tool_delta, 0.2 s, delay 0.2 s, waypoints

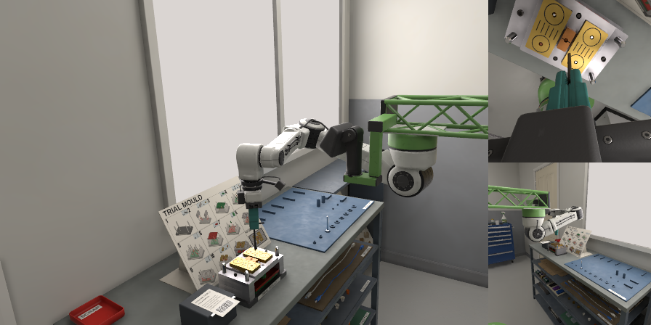R 0 504 1100, 0 100 0, -7 0 100, 4. Base. Camera 717, -2 26 96, 100 6 0

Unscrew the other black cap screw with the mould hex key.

R476523500500500603496 B500500500
